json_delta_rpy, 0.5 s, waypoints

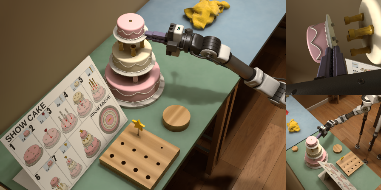R 841 245 283, 76 65 3, 2 1 -100, 3. Base. Camera -75 862 1199, 56 -36 -75, -55 -84 -1

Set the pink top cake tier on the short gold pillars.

{"arm": {"position": {"x": 1.0, "y": -0.5, "z": -10.8}, "rotation": {"roll": 0.1, "pitch": -0.1, "yaw": 0.1}, "grip": 0.00}, "base": {"forward": 0.0, "left": 0.1, "turn_left": 0.0}}
